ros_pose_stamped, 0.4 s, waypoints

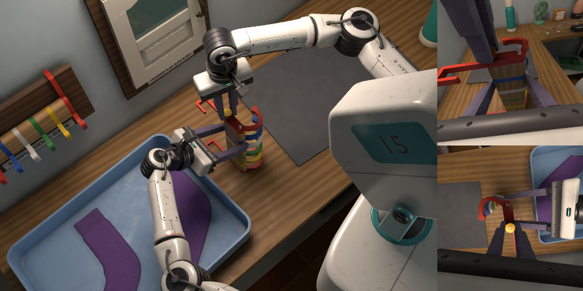R 542 -126 259, 0 0 -100, 52 86 0, 22. L 519 -114 170, -24 -83 -50, -96 28 0, 73. Base. Camera 98 384 1331, 33 -34 -88, -81 -59 -8
right_pose: {position: {x: 0.5422, y: -0.1264, z: 0.2586}, orientation: {x: -0.269, y: -0.963, z: 0.001, w: 0.002}}
right_gripper: {position: 0.0215}
left_pose: {position: {x: 0.5191, y: -0.1142, z: 0.1702}, orientation: {x: 0.522, y: -0.690, z: 0.300, w: 0.402}}
left_gripper: {position: 0.0730}
base: {forward: 0.0000, left: 0.0000, turn_left: 0.000}

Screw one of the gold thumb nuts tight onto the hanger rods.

right_pose: {position: {x: 0.5421, y: -0.1256, z: 0.2593}, orientation: {x: -0.664, y: -0.748, z: 0.003, w: 0.000}}
right_gripper: {position: 0.0000}
left_pose: {position: {x: 0.5194, y: -0.1142, z: 0.1699}, orientation: {x: 0.523, y: -0.690, z: 0.304, w: 0.398}}
left_gripper: {position: 0.0634}
base: {forward: -0.0001, left: 0.0000, turn_left: 0.000}
